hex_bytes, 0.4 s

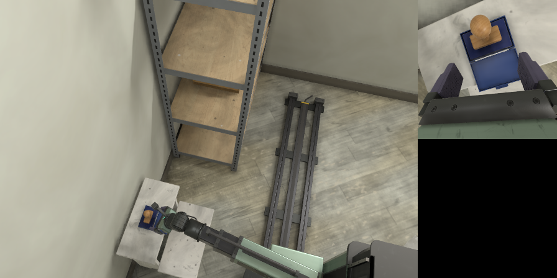R -223 1550 423, -59 76 27, 42 0 91, 94. Base. Camera 2129, 0 88 48, 100 0 0

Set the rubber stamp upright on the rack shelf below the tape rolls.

9807F6A1A7F36967F6572800800800
